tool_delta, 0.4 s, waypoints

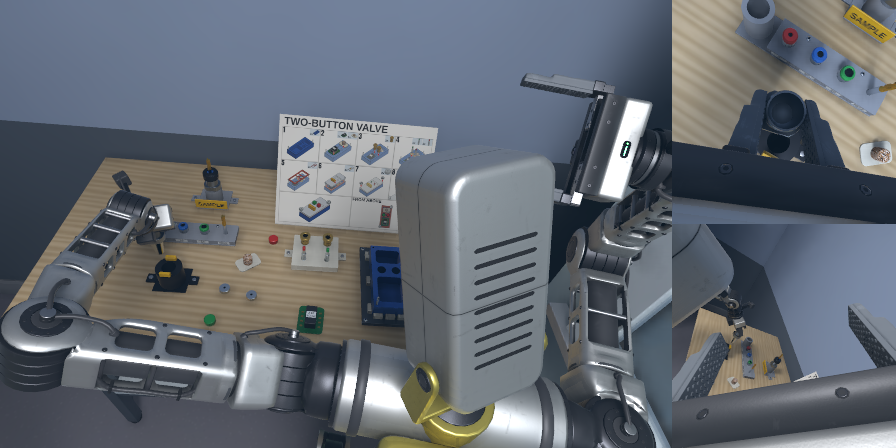R 239 259 409, -96 2 29, 18 -74 65, 110. L -355 702 613, -18 82 54, 95 0 32, 31. Base. Camera 856, 6 73 68, 100 -8 0

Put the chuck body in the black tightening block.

R500500500500500500500 L470513479487504519490 B500500500
